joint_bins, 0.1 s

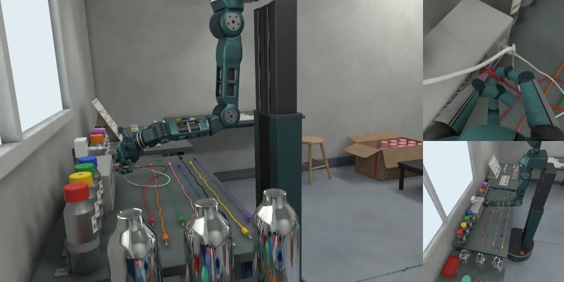R joints -9 -3 92 -57 -30 -156, 520 -66 98, 44 -54 -72, -89 -20 -40, 21, tips 0 29 107, 12 7 151, -12 7 151. Torso joints 763. Base. Camera 497 1277 447, -25 -95 -20, -96 26 -5

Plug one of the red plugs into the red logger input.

128 128 128 128 128 128 39 128 128 128 138 133 131 119 133 131 128 128 128 128
